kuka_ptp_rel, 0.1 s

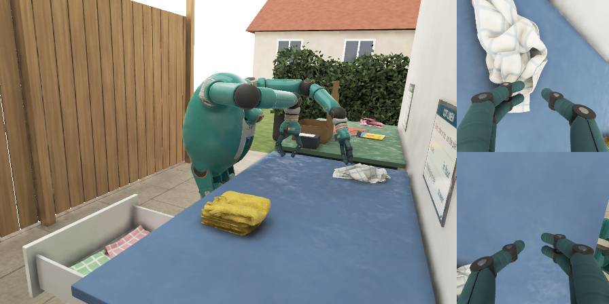R joints 85 63 -72 121 89 -85 -105, 385 -164 936, 0 0 -100, -100 -2 0, 26, tips 0 -22 146, 12 21 147, -12 21 146. L joints 99 37 -100 70 -79 35 -21, 637 11 903, 37 -39 -84, 20 -85 48, 27, tips 0 22 146, 12 -21 146, -12 -21 146. Torso joints 477. Base. Camera 695 -1500 1290, -40 88 -26, 91 42 4

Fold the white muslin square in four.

R: GRIP(26.3)
L: PTP_REL {A1 -0.07, A2 -0.18, A3 0.07, A4 -0.30, A5 0.09, A6 0.06, A7 -0.18}
L: GRIP(27.2)
